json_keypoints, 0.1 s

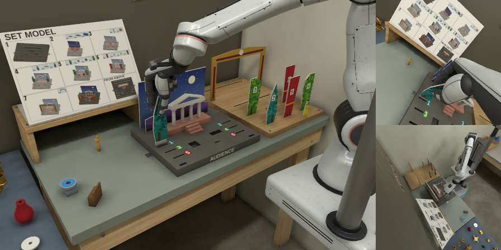R 523 361 977, 3 1 -100, 99 11 4, 0, tips 22 56 176, 33 77 178, 9 77 177, -15 61 79, -31 60 72. Base. Camera -344 761 1436, 76 -44 -48, -50 -86 1
{"arm": {"points": [519.0, 360.4, 1096.8, 513.2, 360.1, 976.6, 533.1, 362.4, 977.3], "thumb": [21.7, 55.6, 176.1], "index": [33.3, 76.9, 177.8], "middle": [8.8, 76.7, 177.5], "ring": [-14.7, 60.9, 79.0], "little": [-31.3, 59.6, 71.7]}, "base": [0.0, 0.0, 0.000]}

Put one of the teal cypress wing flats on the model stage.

{"arm": {"points": [519.1, 359.6, 1096.8, 513.3, 359.6, 976.5, 533.2, 361.8, 977.3], "thumb": [23.5, 70.4, 171.1], "index": [31.6, 69.0, 174.9], "middle": [8.6, 69.9, 173.7], "ring": [-15.0, 61.4, 78.7], "little": [-30.6, 59.5, 71.7]}, "base": [0.1, -0.1, 0.000]}
